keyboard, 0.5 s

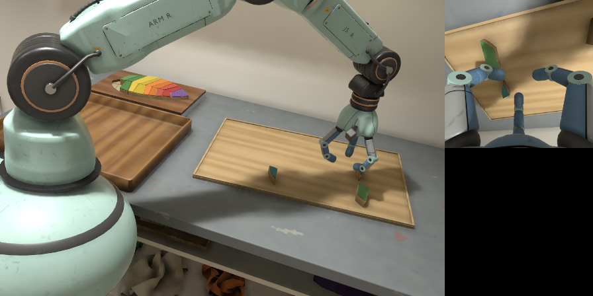R 350 523 856, -1 100 0, -56 0 83, 49, tips 0 -33 133, 28 16 133, -28 16 133. Base. Camera 600, 5 51 86, 100 -10 0

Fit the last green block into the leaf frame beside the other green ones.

> d42 f29 s33 q4 x1
